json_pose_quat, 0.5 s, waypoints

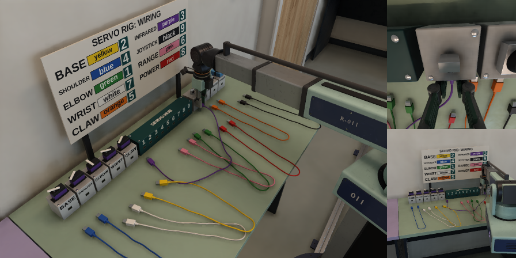R 104 -776 839, 0 0 -100, -95 -32 0, 15. Base. Camera 752 71 1608, -44 -62 -65, -81 58 1
{"arm": {"position": [0.104, -0.776, 0.839], "rotation": [0.000, -0.811, 0.585, -0.002], "gripper": 0.015}, "base": [0.000, 0.000, 0.000]}

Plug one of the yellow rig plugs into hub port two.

{"arm": {"position": [0.104, -0.774, 0.846], "rotation": [0.002, -0.811, 0.585, 0.001], "gripper": 0.029}, "base": [-0.001, 0.000, 0.000]}
